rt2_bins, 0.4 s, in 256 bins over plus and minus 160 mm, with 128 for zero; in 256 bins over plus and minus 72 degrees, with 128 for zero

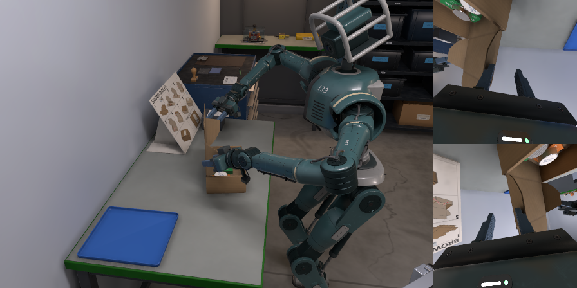R 522 -171 183, 61 67 -43, -74 68 0, 45. L 525 164 181, 61 -66 -43, 73 68 -1, 44. Base. Camera 502 1295 863, 0 -88 -48, -100 1 -1

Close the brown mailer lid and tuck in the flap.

0 128 136 128 128 128 141 142 128 120 128 128 128 114 141 128 128 128
